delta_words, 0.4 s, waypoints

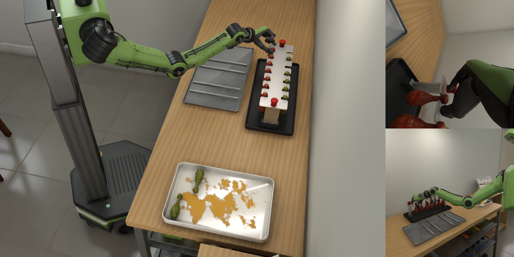R 344 1051 1433, 75 63 -19, 37 -16 92, 23, tips 14 19 125, 15 71 126, 6 43 73, -10 40 66. Base. Camera 1200, -1 74 67, 100 1 0

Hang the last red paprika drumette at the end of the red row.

R right 1 up 28 away 1 tipaway 0 close 5t502505499i500495499m500500500r500500499
